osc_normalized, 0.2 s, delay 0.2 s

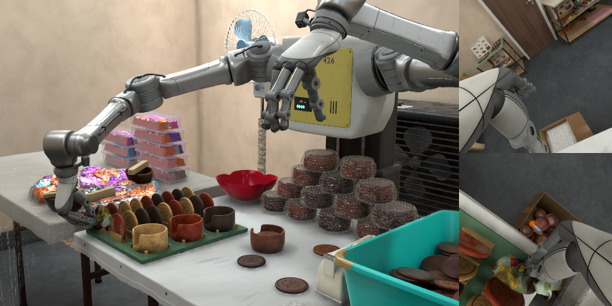R 630 -408 48, -71 5 -70, 70 -6 -71, 0, tips 17 45 135, 26 56 136, 7 54 137, -11 50 131. L 699 363 425, 0 0 -100, -100 0 0, 104, tips 9 10 133, 25 -112 135, 6 -113 135, -11 -113 131. Base. Camera 1421 923 560, -70 -69 -21, -70 71 0

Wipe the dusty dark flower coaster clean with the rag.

[0.004, -0.017, -0.084, 0.000, 0.000, 0.000, 1.00, 0.000, 0.000, 0.000, 0.000, 0.000, 0.000, 0.000, 0.000, 0.000, 0.000, 0.000, 0.000, -0.006, -0.001, 0.004, 0.000, 0.000, 0.000, -1.00, 0.000, 0.000, 0.000, 0.000, 0.000, 0.000, 0.000, 0.000, 0.000, 0.000, 0.000, 0.000, 0.000, 0.000, 0.000]
